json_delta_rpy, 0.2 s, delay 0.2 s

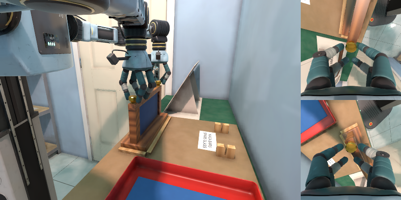R 371 -75 197, 0 -1 -100, -67 74 -1, 32, tips 18 -24 131, 19 24 131, -19 15 129, -19 -15 129. L 460 178 198, 0 0 -100, -99 14 0, 30, tips 19 23 131, 19 -23 131, -19 -12 127, -19 10 127. Base. Camera 387 -546 328, 4 95 -29, 100 -5 -1

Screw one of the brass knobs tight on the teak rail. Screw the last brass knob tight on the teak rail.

{"right": {"position": {"x": -8.4, "y": -0.1, "z": -0.4}, "rotation": {"roll": 0.0, "pitch": 0.1, "yaw": 25.7}, "grip": 0.28, "middle": {"middle_x": 0.0, "middle_y": 1.4, "middle_z": 0.4}}, "left": {"position": {"x": -5.7, "y": -4.9, "z": -0.7}, "rotation": {"roll": 0.4, "pitch": -0.1, "yaw": 25.8}, "thumb": {"thumb_x": -1.0, "thumb_y": 0.8, "thumb_z": 0.1}, "middle": {"middle_x": 0.0, "middle_y": -1.1, "middle_z": 0.3}, "ring": {"ring_x": 0.0, "ring_y": 2.2, "ring_z": 1.3}}}
